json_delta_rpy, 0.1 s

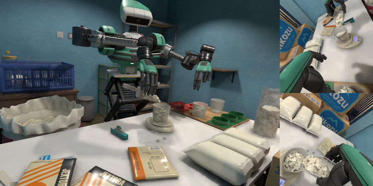R 607 -186 934, -2 -8 -100, 99 -16 -1, 51, tips 17 12 125, 21 78 126, 4 77 126, -12 76 122, -27 75 109. L 591 136 942, -1 1 -100, -60 80 1, 96, tips 15 12 123, 24 -106 124, 6 -106 126, -10 -40 66, -21 -39 60. Base. Camera 1207 -572 1083, -85 49 -22, 48 87 7

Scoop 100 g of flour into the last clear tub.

{"right": {"position": {"x": 3.1, "y": 13.1, "z": -4.3}, "grip": 0.38}}
